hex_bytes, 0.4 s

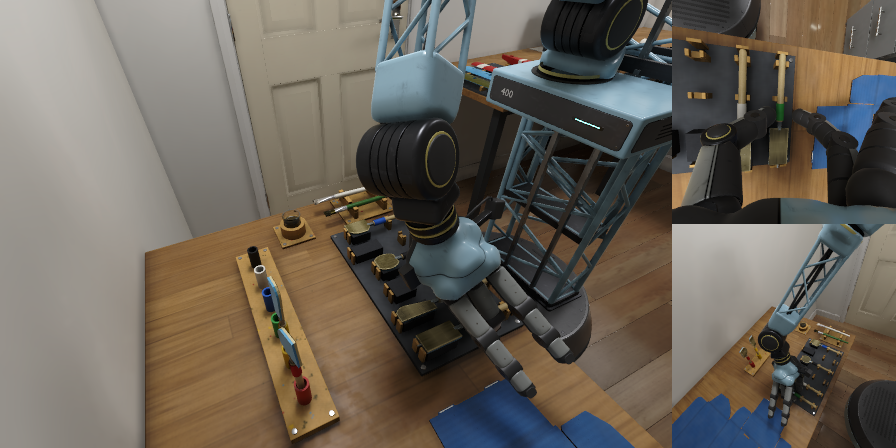R 182 432 308, 41 91 -5, 39 -22 -89, 21, tips 0 -23 176, 30 123 158, 0 21 178, -30 125 157. Camera 495, -3 64 77, 100 4 0

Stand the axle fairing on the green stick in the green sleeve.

7DA7CA8AA800800800E2B80082C7FE8008008008007E27FF800800800
